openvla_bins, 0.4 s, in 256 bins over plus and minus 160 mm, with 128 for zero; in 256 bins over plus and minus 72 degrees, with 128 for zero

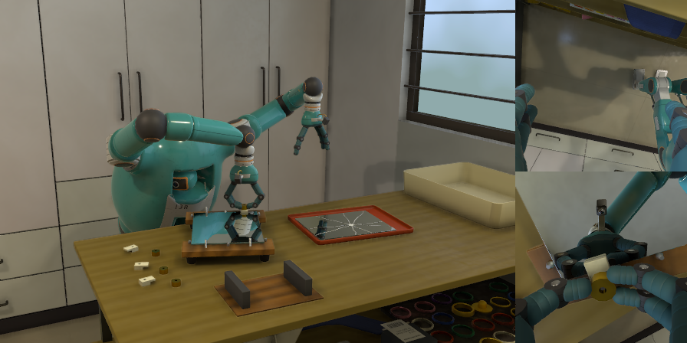R -42 119 1820, 0 97 25, -98 -4 18, 15, tips 0 -17 129, 12 13 130, -12 17 131. L 204 -87 2169, 0 96 26, -79 16 -59, 126, tips 0 75 145, 12 -74 147, -12 -74 147. Base. Camera 640, 0 -97 -26

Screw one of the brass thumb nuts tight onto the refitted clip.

128 128 128 128 179 141 0 128 122 131 128 132 130 128 136 132 128 128 128 128 128 128 255 128 128 128 128 128 128 128 128 128 128 128 128
